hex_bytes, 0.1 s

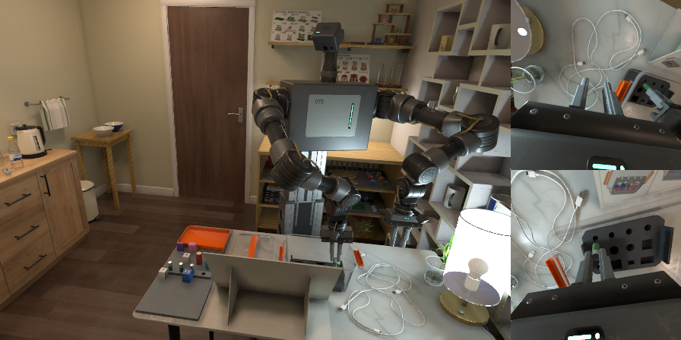R 325 703 945, 5 99 -11, -99 7 13, 13. L 524 605 905, -3 100 -9, -100 -3 5, 26. Base. Camera 838, 1 36 93, 100 -3 0

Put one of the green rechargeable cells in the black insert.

7EF80D88B8278357F3FFF800800800800800800C31800800800
